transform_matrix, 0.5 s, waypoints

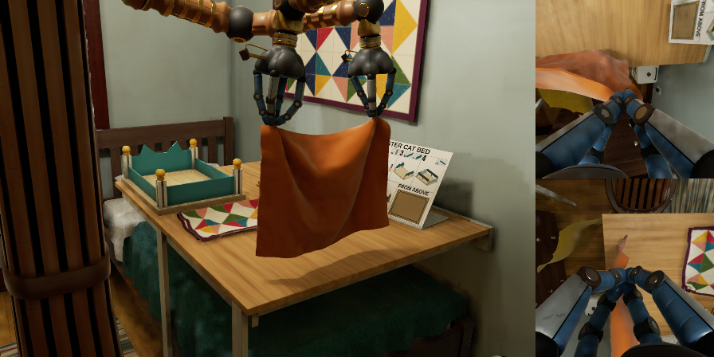R 416 -130 454, -18 0 -98, 70 71 -13, 0, tips 0 -9 178, 9 1 180, -4 5 181, -16 2 176. L 768 -131 454, 17 0 -99, 70 71 12, 4, tips 0 6 182, 6 -5 182, -1 -17 179, -11 0 181. Base. Camera -214 -1116 645, 51 81 -29, 85 -53 2
right matrix: -0.696 0.696 -0.177 0.416 0.707 0.707 -0.002 -0.130 0.124 -0.127 -0.984 0.454; gripper: 0.000; thumb: 0.000 -0.009 0.178; index: 0.009 0.001 0.180; middle: -0.004 0.005 0.181; ring: -0.016 0.002 0.176
left matrix: -0.696 0.697 0.171 0.768 0.708 0.706 0.005 -0.131 -0.117 0.124 -0.985 0.454; gripper: 0.004; thumb: 0.000 0.006 0.182; index: 0.006 -0.005 0.182; middle: -0.001 -0.017 0.179; ring: -0.011 0.000 0.181
base: 0.000 0.000 0.000

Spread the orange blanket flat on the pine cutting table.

right matrix: -0.696 0.696 -0.177 0.414 0.708 0.707 -0.002 -0.152 0.124 -0.127 -0.984 0.454; thumb: 0.000 0.015 0.161; index: -0.031 0.000 0.149; middle: 0.000 -0.035 0.151; ring: 0.013 0.000 0.155
left matrix: -0.696 0.697 0.171 0.768 0.708 0.706 0.005 -0.153 -0.117 0.125 -0.985 0.455; gripper: 0.000; thumb: 0.000 -0.026 0.162; index: -0.038 0.000 0.150; middle: 0.000 0.018 0.154; ring: 0.029 0.000 0.150
